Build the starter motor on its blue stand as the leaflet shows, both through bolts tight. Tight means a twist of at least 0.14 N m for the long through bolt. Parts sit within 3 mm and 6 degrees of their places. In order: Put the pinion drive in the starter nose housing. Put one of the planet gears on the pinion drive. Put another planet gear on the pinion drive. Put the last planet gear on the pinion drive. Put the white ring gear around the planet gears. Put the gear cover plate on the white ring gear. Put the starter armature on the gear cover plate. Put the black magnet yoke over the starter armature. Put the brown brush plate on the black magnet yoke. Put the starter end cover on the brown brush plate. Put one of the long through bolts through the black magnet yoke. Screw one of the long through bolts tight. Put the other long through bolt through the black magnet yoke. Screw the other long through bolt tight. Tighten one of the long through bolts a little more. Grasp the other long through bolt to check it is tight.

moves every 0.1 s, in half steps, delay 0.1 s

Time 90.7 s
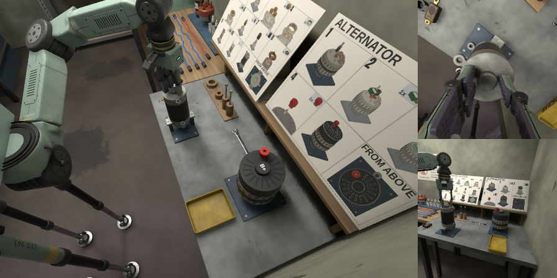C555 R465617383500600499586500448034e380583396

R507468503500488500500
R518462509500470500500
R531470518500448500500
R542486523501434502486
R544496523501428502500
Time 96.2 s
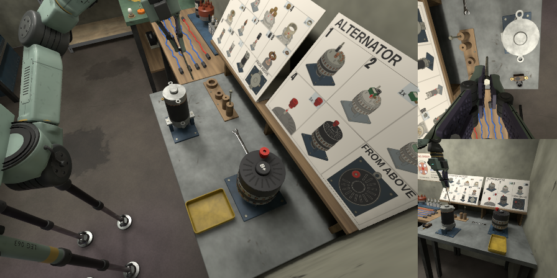C555 R470588397521598505407522470006e381576392

R432482485482426498500e460516505
R440492485484434498500e456508498
R457506490488452501500e459506496
R474518493493470500500
R489518498496486501500
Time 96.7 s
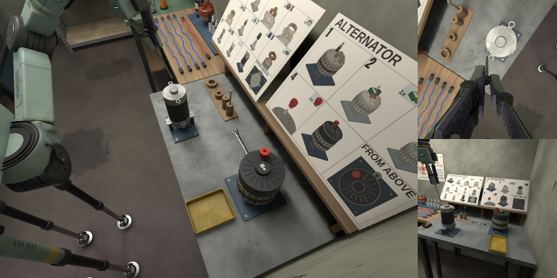C555 R454584393521598505442516420006e369579392

hold
hold
hold
R502500499
R501502497500502500500
R503508498e494500499
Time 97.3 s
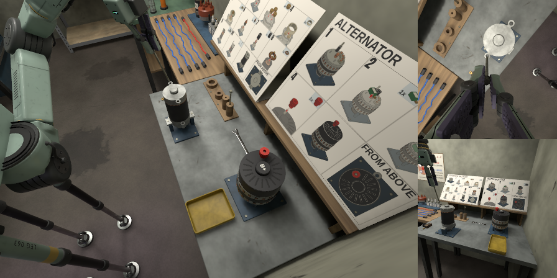C555 R453586392520598504447515416006e367580392

R504514499e491498497
R507518500499500503500e499498498
R511522502499500506500e508500502
R515528504498500508500
R517532503497500509500
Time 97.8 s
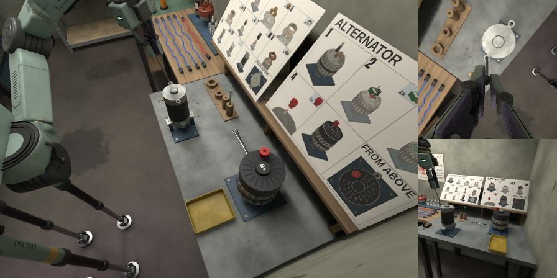C555 R454590392518598504446513417006e367579392

R517536503498500511500
R516540502498500511500
R514542503498500511500e517496501
R514544503499500513500e516494499
R511542502499500513500
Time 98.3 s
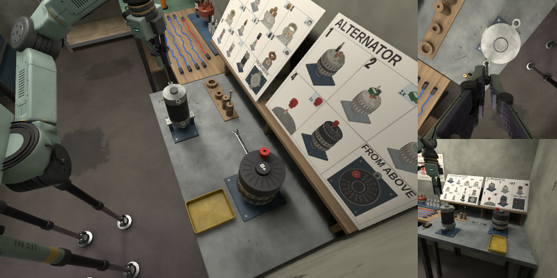C555 R459600393508600501445505416006e373580393

R508544502498502511500
R503542501
R500540500499500503500
R498530501
R498522501
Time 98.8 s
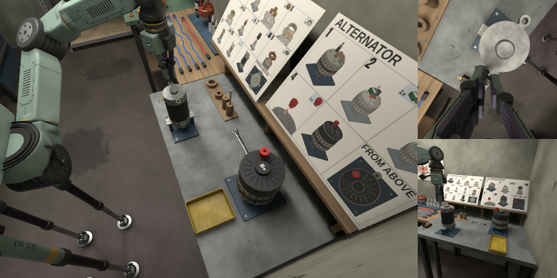C555 R460612393500600500445500417006e375582395

R500516500
R500514500
hold
hold
hold
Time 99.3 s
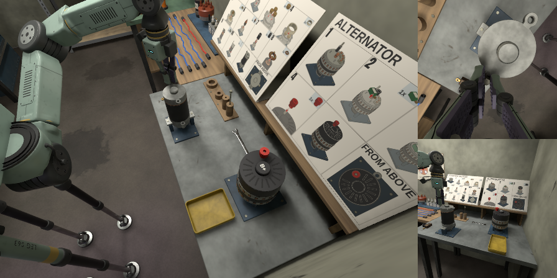C555 R460616394500600500445500417006e375584395

R500502500
hold
R500504500
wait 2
R500500500500506500500
R500498500500518500500
R500498500500554500500e499494498
R500498500500590500500
R500498500500608500500e502508503
